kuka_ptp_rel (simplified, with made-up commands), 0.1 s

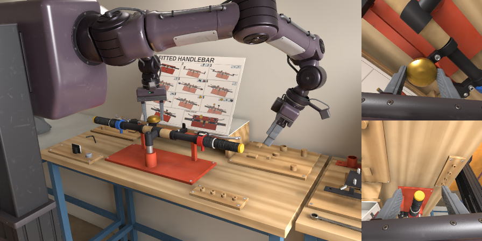R joints 112 68 -137 69 -76 46 -18, 444 -464 161, -13 49 -86, -97 -25 0, 70. L joints 114 4 -132 92 -49 21 -146, 497 19 137, 0 1 -100, -60 80 0, 53. Torso joints 811. Base. Camera -479 -784 545, 78 54 -32, 55 -83 -5

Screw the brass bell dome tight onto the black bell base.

L: PTP_REL {A1 -0.02, A2 -0.07, A3 -0.01, A4 -0.14, A5 -0.08, A6 0.16, A7 -0.21}
L: GRIP(43.0)
